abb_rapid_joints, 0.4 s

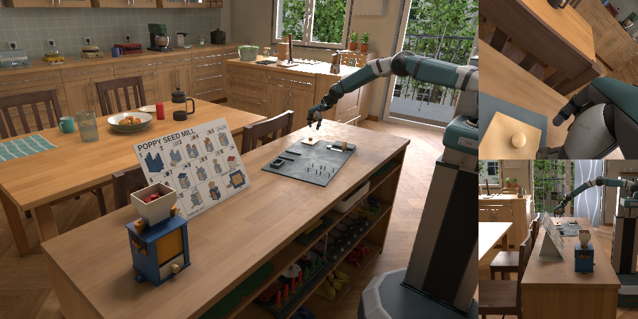R joints 105 75 50 18 -2, -127 -742 896, -2 0 -100, -24 -97 0, 21, tips 15 22 124, 15 72 125, 7 44 74. Torso joints 739. Base. Camera 1398 95 1474, -68 -61 -42, -67 74 1
MoveAbsJ [105.2,74.9,49.5,18.4,-1.8], vmax, fine, tool0;
g_MoveTo 20.6;
Set_thumb [15.1,22.0,124.1];
Set_index [15.4,71.6,125.3];
Set_middle [6.6,43.6,73.7];
Set_torso [738.6];
Set_base [0.0,0.0,0.0];

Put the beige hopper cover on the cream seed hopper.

MoveAbsJ [103.6,81.1,45.3,16.8,-0.6], vmax, fine, tool0;
g_MoveTo 20.7;
Set_thumb [15.2,21.8,124.1];
Set_index [15.3,71.7,125.3];
Set_middle [6.6,43.6,73.8];
Set_base [-0.2,0.0,0.0];
